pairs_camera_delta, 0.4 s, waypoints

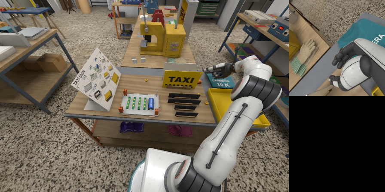R 514 -213 919, -74 1 67, 67 -7 74, 33, tips 21 39 176, 33 94 178, 9 93 178, -14 57 94, -30 56 85. Base. Head 11 51. Camera 709, 0 -63 -78

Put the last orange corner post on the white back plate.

position x=-13 y=+17 z=+4 rotation rx=+6.2 ry=-2.7 rz=-23.7 grip=-1 thumb thumb_x=+1 thumb_y=+0 thumb_z=+0 index index_x=+0 index_y=-1 index_z=+0 middle middle_x=+0 middle_y=+0 middle_z=+0 ring ring_x=+0 ring_y=+0 ring_z=+0 little little_x=+0 little_y=+0 little_z=+0 | base forward=+0 left=+0 turn_left=+0.0
